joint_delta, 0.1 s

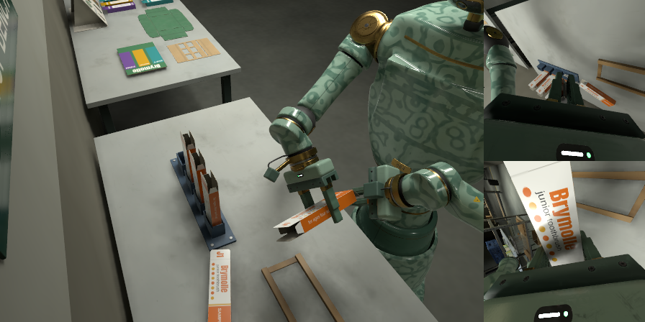R joints 52 7 -30 95 97 -110 -99, 519 27 225, 11 71 -70, 14 -70 -70, 52. L joints 67 41 -68 122 93 -66 -123, 419 15 205, 14 -71 -69, 61 61 -50, 11. Torso joints 334. Base. Camera 949 297 847, -44 -58 -68, -78 62 -2

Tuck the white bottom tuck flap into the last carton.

R500500500501499500500496 L500500500499501502519500 B500500500
